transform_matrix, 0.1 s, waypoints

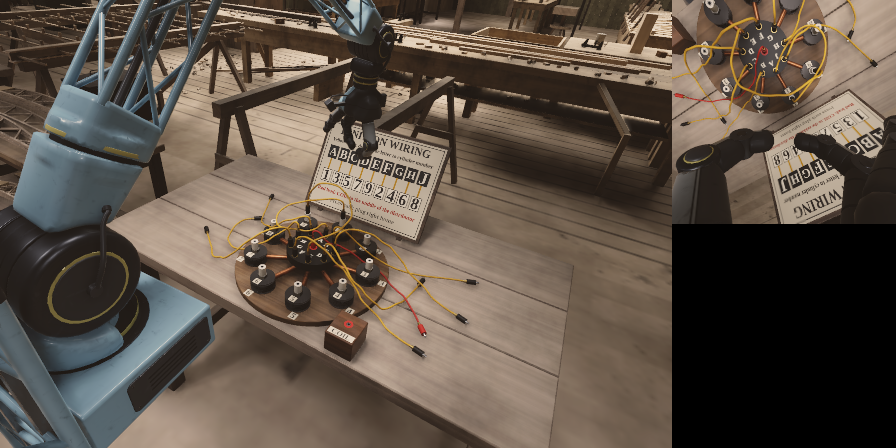R 783 -69 1191, 4 6 -100, 60 79 8, 23, tips 0 -24 158, 30 124 157, 0 22 160, -30 125 157. Base. Camera -121 -454 1621, 75 35 -56, 46 -88 6
matrix: -0.797 0.602 0.045 0.783 0.604 0.795 0.061 -0.069 0.001 0.076 -0.997 1.191; gripper: 0.023; thumb: 0.000 -0.024 0.158; index: 0.030 0.124 0.157; middle: 0.000 0.022 0.160; ring: -0.030 0.125 0.157
base: 0.000 0.000 0.000

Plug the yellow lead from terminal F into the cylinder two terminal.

matrix: -0.648 0.759 0.055 0.730 0.761 0.646 0.054 -0.132 0.005 0.077 -0.997 1.197; gripper: 0.024; index: 0.030 0.125 0.157; ring: -0.030 0.125 0.156
base: -0.001 0.000 0.000
